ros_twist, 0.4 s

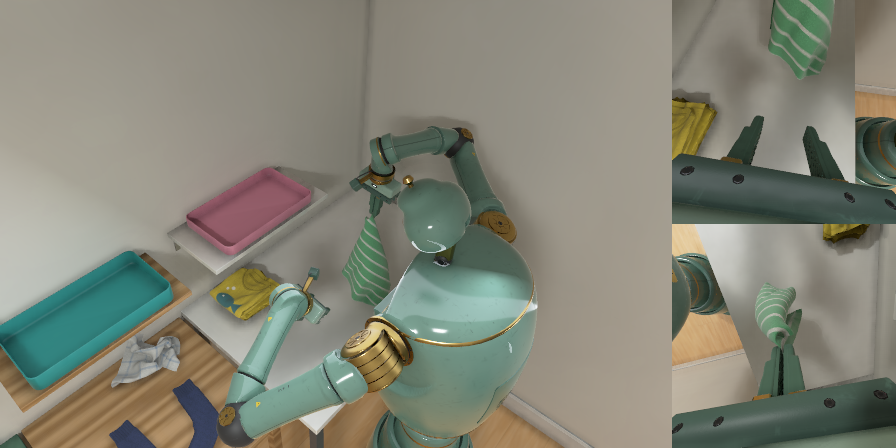R 374 -170 1168, 9 0 -100, 100 0 9, 3. L 367 75 986, 15 -65 -74, -98 -1 -19, 50. Base. Camera -258 732 2106, 48 -56 -67, -75 -66 1

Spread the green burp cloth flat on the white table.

right_twist: {linear: {x: 0.000, y: 0.000, z: 0.000}, angular: {x: 0.00, y: 0.00, z: 0.00}}
right_gripper: {position: 0.000}
left_twist: {linear: {x: 0.000, y: 0.000, z: 0.000}, angular: {x: 0.00, y: 0.00, z: 0.00}}
left_gripper: {position: 0.050}
cmd_vel: {linear: {x: 0.000, y: 0.000}, angular: {z: 0.000}}
